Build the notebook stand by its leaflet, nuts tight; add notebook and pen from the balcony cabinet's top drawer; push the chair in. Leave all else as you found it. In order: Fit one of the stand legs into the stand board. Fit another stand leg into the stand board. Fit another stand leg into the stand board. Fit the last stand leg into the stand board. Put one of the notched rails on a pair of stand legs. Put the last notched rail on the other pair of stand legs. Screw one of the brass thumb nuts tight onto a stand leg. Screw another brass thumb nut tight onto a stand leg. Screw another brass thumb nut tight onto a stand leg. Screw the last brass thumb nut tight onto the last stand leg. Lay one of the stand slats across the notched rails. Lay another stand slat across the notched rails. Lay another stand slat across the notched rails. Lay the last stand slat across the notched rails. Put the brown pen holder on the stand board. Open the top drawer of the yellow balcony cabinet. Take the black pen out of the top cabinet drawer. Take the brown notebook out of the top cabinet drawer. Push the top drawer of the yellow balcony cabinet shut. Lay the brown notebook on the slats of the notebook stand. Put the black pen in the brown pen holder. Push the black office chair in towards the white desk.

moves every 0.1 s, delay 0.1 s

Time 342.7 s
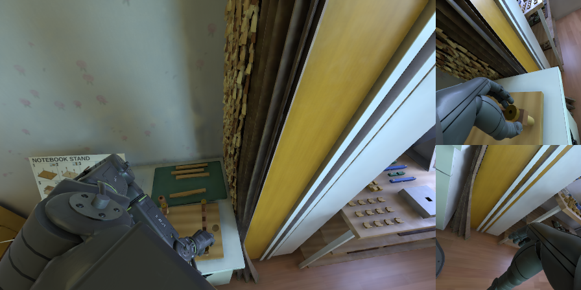C545 R578720231497600491531510595081t513490603i518589604m503590605r489590602l476588586e570618164 L488694302500600499439499421032t513483604i519438606m506438605r492467555l482467550e427603321 E535545

L500500499501483500500
L500500499501493500500
hold
hold
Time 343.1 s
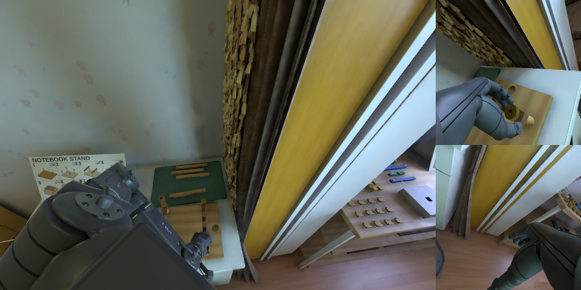C545 R578720231497600491531510595081t513490603i518589604m503590605r489590602l476588586e570617164 L488694302500600500464500407032t513483604i519438606m506438605r492467555l482467550e430607318 E535545

hold
L500499501500501500500t500498500i501503500m500503500
L500499501500502500500t500492500i501506500m500505500
L500499501500503500500t500490500m500505500
L500500501500504500500t500496500i500506500m500505500
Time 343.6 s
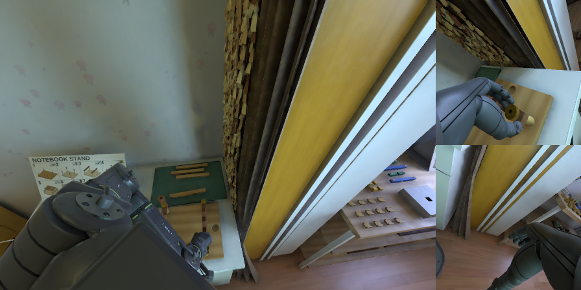C545 R578720231497600491531510595081t513490603i518589604m503590605r489590602l476588586e570617164 L488694302500600500463500407028t513481604i520441606m506441605r492467555l482467550e430607318 E535545

L500500500500504500500t500502500i500505500m500506500
L500500500500506500500t500497499i499502499m500501499
L500500500500515500500t501489497i499504498m500503498r500499499l500500499
L500500500500525500500t501482495i499506498m499505497r500500497l501500498
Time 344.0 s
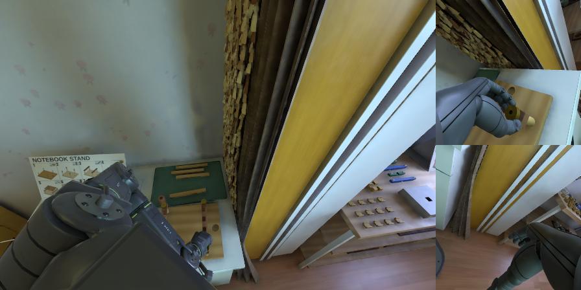C545 R578720231497600491531510595081t513490603i518589604m503590605r489590602l476588586e570618164 L488694303500600500459500409021t513479605i520446606m506446605r492467555l482467550e429606319 E535545

L500500500500538499500t501482495i499508498m499506498e492478514
L500499501500548499500t501482495r500500498l501500498
L500499501500555500500m500506498r500500498l500500498
L499499501500557500500r500500498e496470518
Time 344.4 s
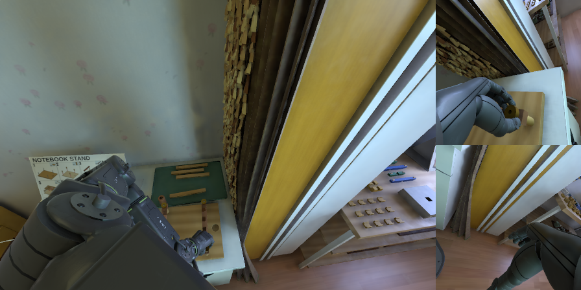C545 R578720231497600491531510595081t513490603i518589604m503590605r489590602l476588586e571617165 L488694303500600500431500427017t513477604i520447605m505447604r492466552l483467548e427601322 E535545

L499500501500558500500t500483495r500500498l500500498e496474514
L499499501500557500500r500500498
L499500501500556500500
L499499501500555500500r500499498l500499498
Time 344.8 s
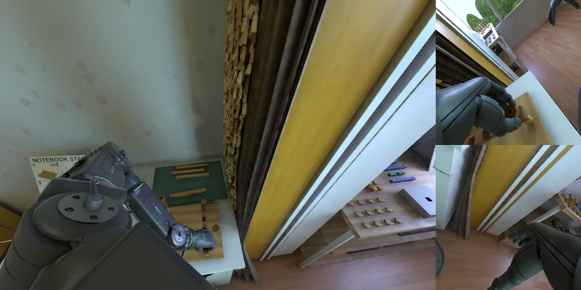C545 R578720231497600491531510595081t513490603i518589604m503590605r489590602l476588586e571618165 L488694302500600500402500480017t514477604i520447605m505447604r492466550l482467546e426593326 E535545

L499499501500555500500
L500499501500556500500
L500500500500559501500
L500500500500563501500t499484494i499508497r500499499l500499499e535496516
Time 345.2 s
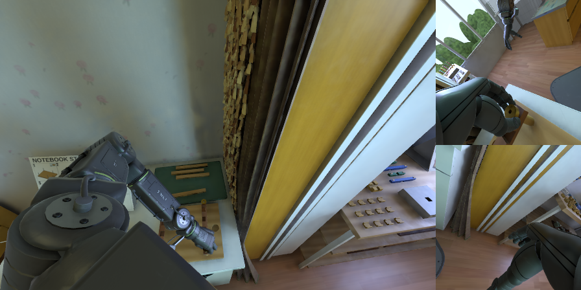C545 R578720231497600491531510595081t513490603i518589604m503590605r489590602l476588586e570618164 L488694302501600501408500538017t514476604i520446605m505446605r492466548l482466544e430589331 E535545

L500500500500566501500e534503511
L500500501500568501500e533509506
L499499501500569501500
L499499501501570501500e544510504
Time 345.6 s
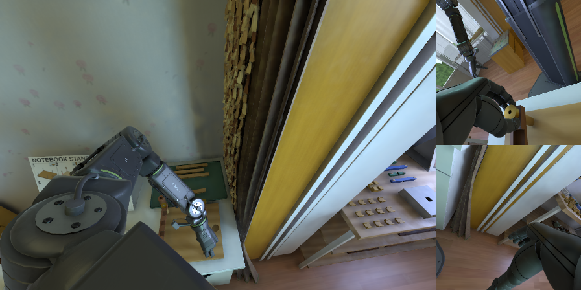C545 R578720230497600491531510595081t513490603i518589604m503590605r489590602l476588586e570617164 L488694302501600500453501588017t513476604i520447605m505446605r492465547l482465543e440589335 E535545

L500499500501571501500e547511502
L500499500501570501500
L500499500501562501500e540511498
L500499501501550501500
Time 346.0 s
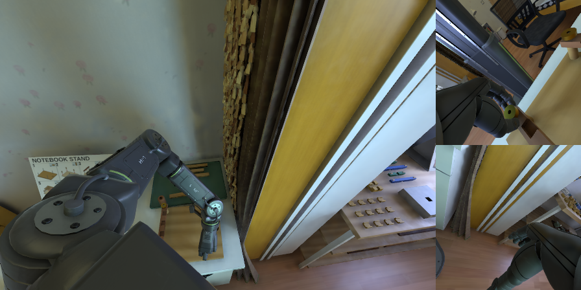C545 R578720230497600491531510595081t513490603i518589604m503590605r489590602l476588586e570618164 L488694302501600500525500597017t512476604i520447605m505446605r492465547l482465543e453592336 E535545

L500499500501532501500
hold
L499499500500507501500
hold
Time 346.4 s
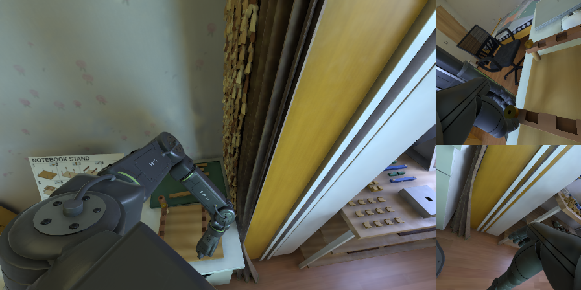C545 R578720231497600491531510595081t513490603i518589604m503590605r489590602l476588586e570617164 L488694302500600500564500577017t512476604i520447605m505446605r492465547l482465543e461594335 E535545

L499499500500501500500
hold
Lt501488497i499505499m500506498r500499500
L499499500500498500500t500496499i500502499m500502499
L499500500500494500500t500501500i500499500m500499500r500501500
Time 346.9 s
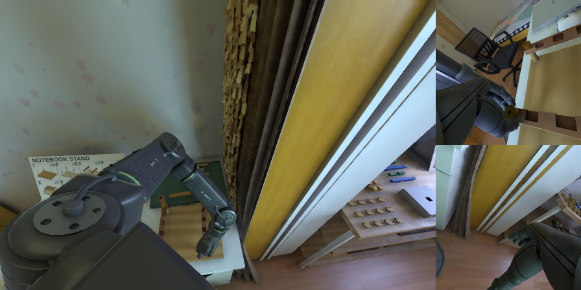C545 R578720231497600491531510595081t513490603i518589604m503590605r489590602l476588586e570617164 L488694302500600500566500575017t511476604i520447605m505446605r492465547l482465543e462594335 E535545

L499500500500485500500t500501500i500499500m500499500r500501500
L499500500500473500500t500502500i500498500m500498500
L500500499500456499500t500502500i500498500m500498500
L500500500500442499500t501505500i500495500m500495500r500500501l500500501
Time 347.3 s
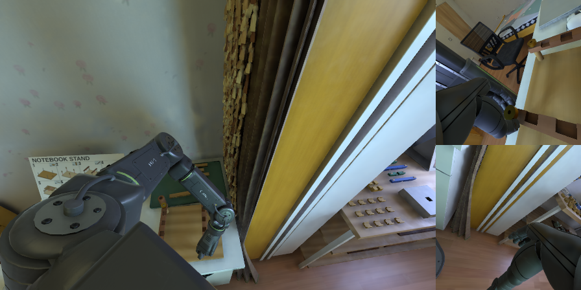C545 R578720231497600491531510595081t513490603i518589604m503590605r489590602l476588586e570617164 L488694302500600500556500583021t511478604i521445605m505443605r492465547l482465543e459594335 E535545

L499499500500431499500i500495500l500501503
L499499500500426500500r500501505
L499499500500424500500i499498500r500501504l501502503
L499499500500425500500l501501503
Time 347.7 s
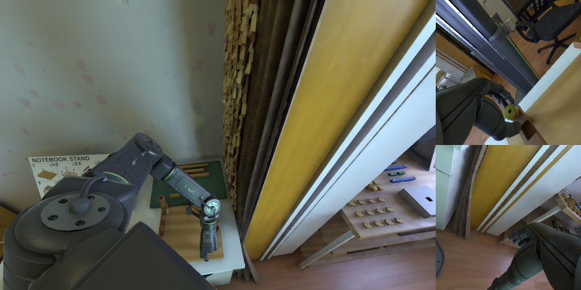C545 R578720230497600491531510595081t513490603i518589604m503590605r489590602l476588586e570617164 L488694302500600500492500600030t512482604i521440605m505439605r492465549l481466545e443593333 E535545

L499499500500432499500r500500502
L500499500500442498500l500501502
L500499499500455498500r500500502l500500502
L501498498500465498500t501500501e519483516
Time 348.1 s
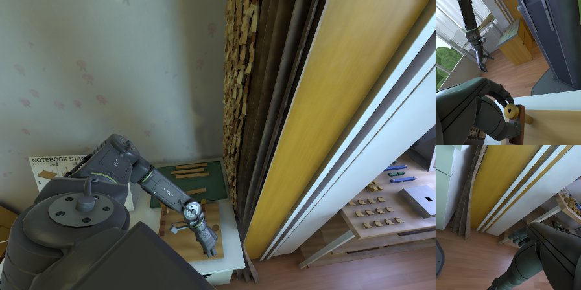C545 R578720231497600491531510595081t513490603i518589604m503590605r489590602l476588586e571617164 L488694303499600500426499568031t512483604i520439605m505438605r492466553l482467548e430591330 E535545

L500498498500470499500r500500502
L499499500500471500500i500499500e512494507
L498500501500466501500e495503496
L498500500500460500500e480511487
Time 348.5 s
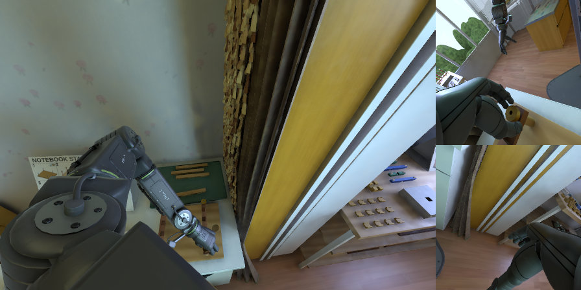C545 R578720230497600491531510595081t513490603i518589604m503590605r489590602l476588586e570617164 L488694302500600500407501536031t513483605i520439605m505438605r492466555l482467550e435587334 E535545

L498500499501453500500e471518478
L498500499501448500500
L498500500501443501500
L498499500500440501500
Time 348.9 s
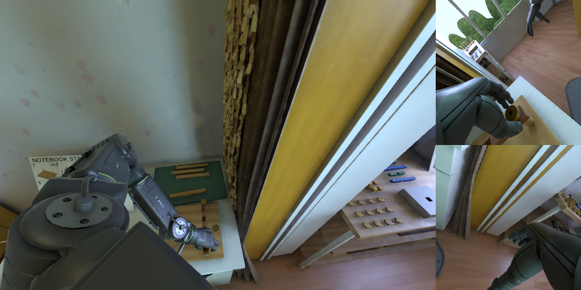C545 R578720231497600491531510595081t513490603i518589604m503590605r489590602l476588586e571618164 L489694302500600500400500490032t513483605i520438605m505438605r492466555l482467550e429591329 E535545

L499499500500436500500e500532479
L499499499501435500500
L499500498501442500500
L499500498501452500500
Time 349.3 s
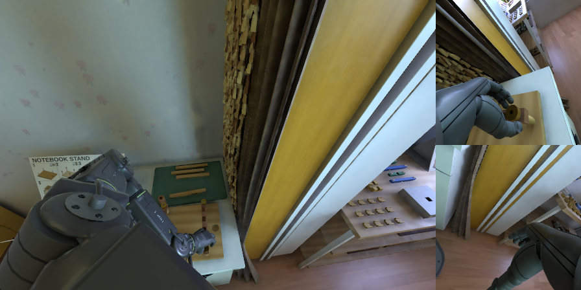C545 R578720231497600491531510595081t513490603i518589604m503590605r489590602l476588586e570618164 L488694303500600499428499431032t513483605i520438605m505438605r492466555l482467550e427600323 E535545

L499499498501469500500
hold
hold
L501500500
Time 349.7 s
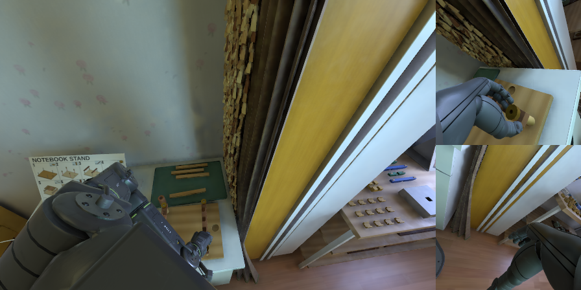C545 R578720231497600491531510595081t513490603i518589604m503590605r489590602l476588586e570617164 L488694303500600500462499407032t513483605i520438605m505438605r492466555l482467550e429607318 E535545

hold
hold
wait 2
Lt500494500i500504501m500505500
L500500499500502500500i500510501e503498503
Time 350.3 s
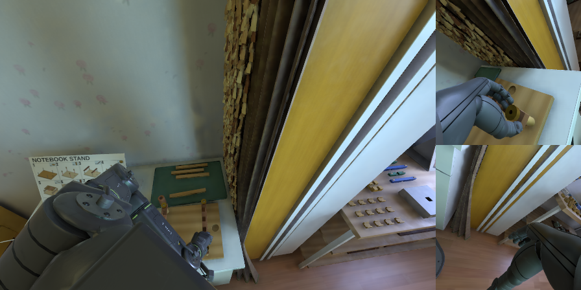C545 R578720231497600491531510595081t513490603i518589604m503590605r489590602l476588586e570617164 L488694303500600500464500407032t513483605i520438605m505438605r492466555l482467550e429607318 E535545

L500500499500503500500t500494500i500510500m500505500
L500500499500504500500t500495500m500505500
L500500499500504500500t500500499i500502499m500505500
L499500499500506500500t500495498i500505498m500501499
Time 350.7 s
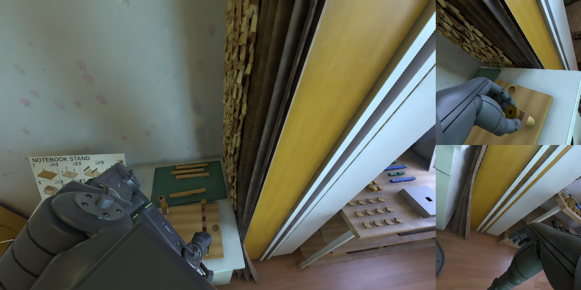C545 R578720231497600491531510595081t513490603i518589604m503590605r489590602l476588586e570617164 L488694302500600500462500408021t513478605i520446606m505444605r492466555l482467550e430607318 E535545

L499499499500515500500t501488496i499508498m500503498r500500498l500500498
L499499500500525500500t501481494i499511497m500505497
L500499500500538500500i498512497m500506498r500500497l501500498
L500499500500548499500t501483495i498512496l501500498e491473516
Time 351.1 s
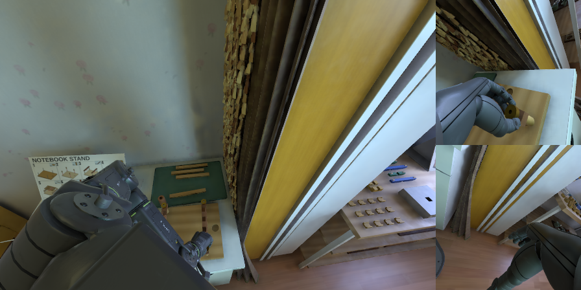C545 R578720231497600491531510595081t513490603i518589604m503590605r489590602l476588586e570618164 L488694302500600500450500413018t513476604i520446606m505447604r492466554l482467548e429605320 E535545

L500499500500555499500r500500498
L499499500500558500500t502482495r499500498l500500498
L499499500500558500500r499500498l500500498
L499499500500558500500
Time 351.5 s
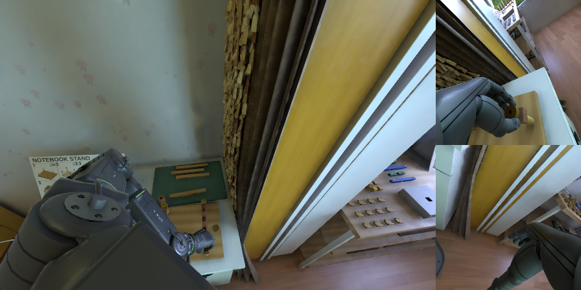C545 R578720231497600491531510595081t513490603i518589604m503590605r489590602l476588586e571618164 L489694302500600500413500451017t512477604i520447606m505447604r492466551l483467546e426597324 E535545

L499499500500557500500r500500498l500500498
L499499500500556500500
L499499500500556500500
L499499500500556501500
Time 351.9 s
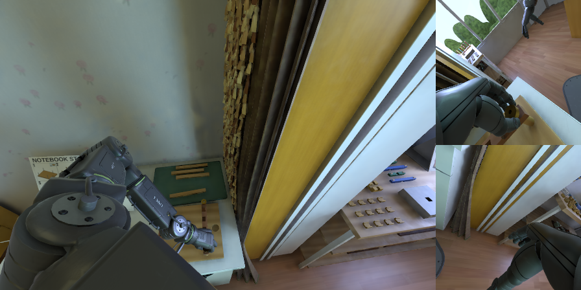C545 R578720231497600491531510595081t513490603i518589604m503590605r489590602l476588586e571618164 L488694302501600501401500511017t513476604i521447606m505447605r492467549l482467544e427591329 E535545

L499499500500559501500t502483494r500499499l500499499
L499499500500561501500e535496515
L499499500500565501500e533503510
L499499500500567501500
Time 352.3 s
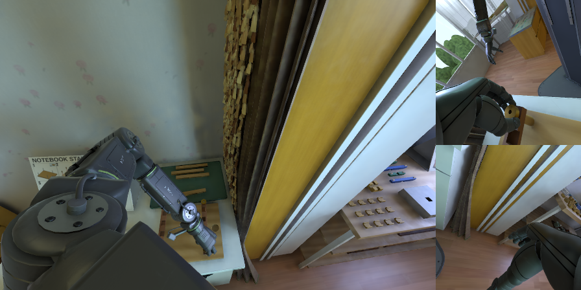C545 R578720230497600491531510595081t513490603i518589604m503590605r489590602l476588586e570618164 L488694302501600500425500567017t513476604i521447606m505447605r492466548l482466543e436588334 E535545

L499500500500569501500e537511504
L499500500500570501500r500499499l500499500
L499499500500570501500e543514500
L500499500501569501500
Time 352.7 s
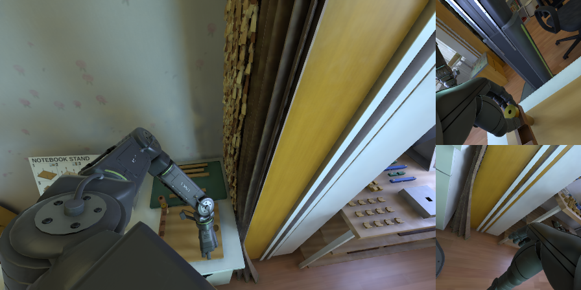C545 R578720230497600491531510595081t513490603i518589604m503590605r489590602l476588586e570618164 L488694302501600500489500599016t513476604i521447606m505447605r492465548l482466543e446590335 E535545

L500499500501561501500e540510498
L500499501501549501500e530509497
L500499501501532501500
hold
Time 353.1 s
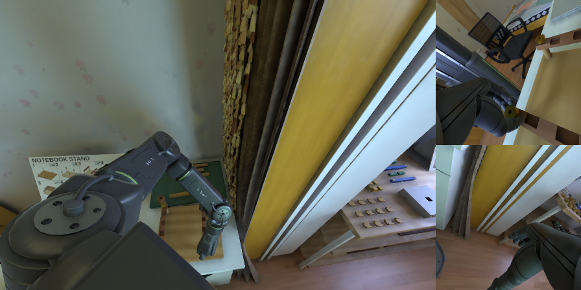C545 R578720230497600491531510595081t513490603i518589604m503590605r489590602l476588586e570617164 L488694302500600500554500584016t513476604i521447606m505447605r492465547l482465543e459594335 E535545

hold
L499499501500502500500
hold
L499499500
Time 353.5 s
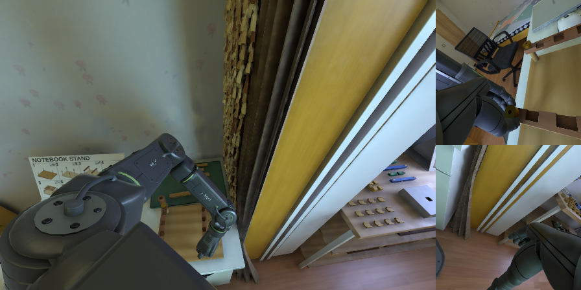C545 R578720231497600491531510595081t513490603i518589604m503590605r489590602l476588586e570617164 L488694302500600500566500575016t512476604i521447606m505446605r492465547l482465543e461595335 E535545

Lt503488497i498509497m500505498r500499500
L499499500500497500500t501496499i499503499m500502499
L499499500500494499500t500501500i500499500m500499500r500501500
L499500500500484499500t500501500i500499500r500501500
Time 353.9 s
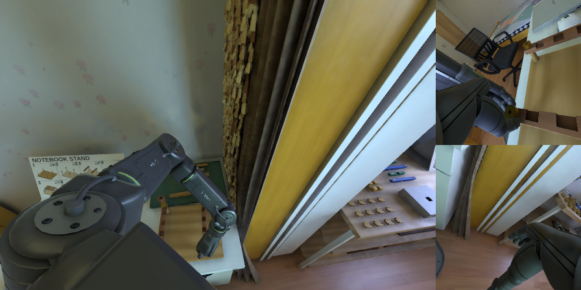C545 R578720231497600491531510595081t513490603i518589604m503590605r489590602l476588586e570617164 L488694302500600500565500576018t512476604i520446606m505446605r492464547l482465543e461595335 E535545

L499500500500473499500t500502500i500499500m500498500
L499500499500455500500t500502500i500498500m500498500
L499500499500440500500t500506500i500493500m500494500r500500501l500501501
L499499499500428500500l500501503
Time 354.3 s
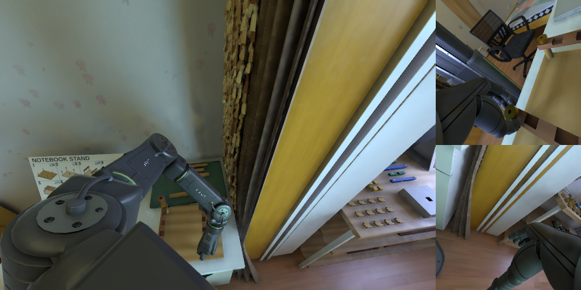C545 R578720230497600491531510595081t513490603i518589604m503590605r489590602l476588586e570617164 L488694302500600500539500592023t512479604i521443606m505443605r492465547l482465543e455594335 E535545

L499499500500423500500i499496499r500501505
L499499500500421499500t501501500r500501504l501502503
L499499501500422499500m501500500l501501504
L499499501500432499500r500500502
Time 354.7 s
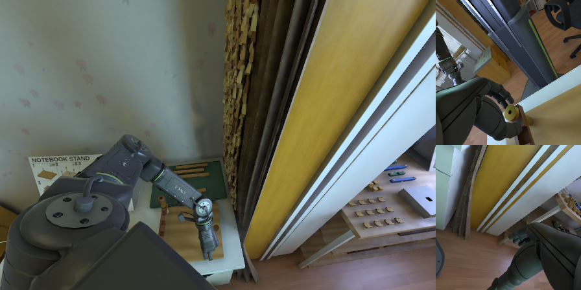C545 R578720230497600491531510595081t513490603i518589604m503590605r489590602l476588586e570617164 L488694302499600500460499592032t512483604i520438605m505438605r492466552l482467547e438593332 E535545

L499499500500444499500e483487499
L500499498500459498500r500500502l500500501e508484511
L501498498499469498500l500500501
L500498499500474499500r500500502
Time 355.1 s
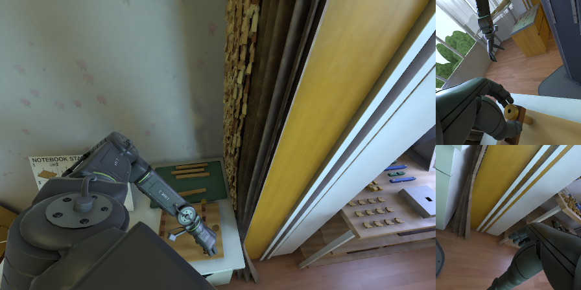C545 R578720231497600491531510595081t513490603i518589604m503590605r489590602l476588586e571618164 L488694302500600500415500553032t513483604i520438605m506439605r492466554l482467549e431590331 E535545

L499499501500474500500
L498499501501469500500e502500501
L498500500500462500500e485509490
L498500499500454500500e471517480
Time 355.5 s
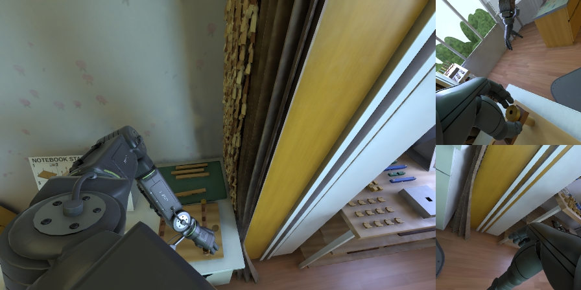C545 R578720230497600491531510595081t513490603i518589604m503590605r489590602l476588586e570618164 L488694302501600500403501526032t513483604i520438605m506439605r492466555l482467550e436587334 E535545

L498500499500448500500e465524471
L498500500501442501500
L498500500501438501500
L498500500501434501500
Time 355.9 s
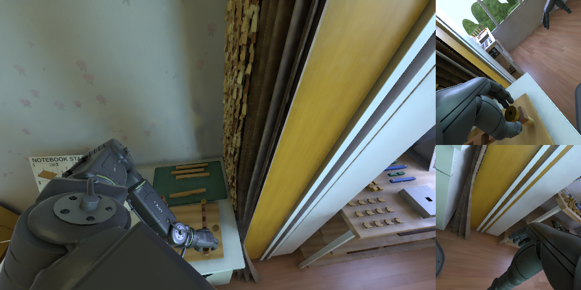C545 R578720231497600491531510595081t513490603i518589604m503590605r489590602l476588586e571618164 L489694302500600500405500470032t513483604i520438605m506439605r492466555l482467550e428593328 E535545

L498500499500433500500
L498499499501440500500
L499499499501450500500e510528482
L499499498501467500500
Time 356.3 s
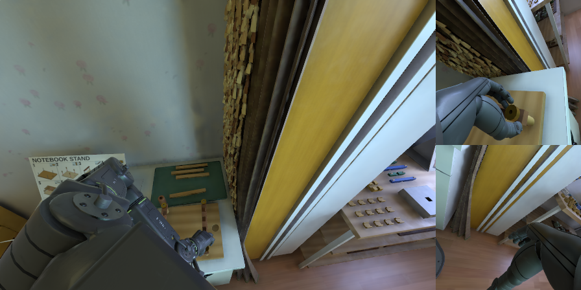C545 R578720231497600491531510595081t513490603i518589604m503590605r489590602l476588586e570618164 L488694303500600499445499417032t513483604i520438605m506439605r492466555l482467550e426603320 E535545

hold
L500500499
hold
hold
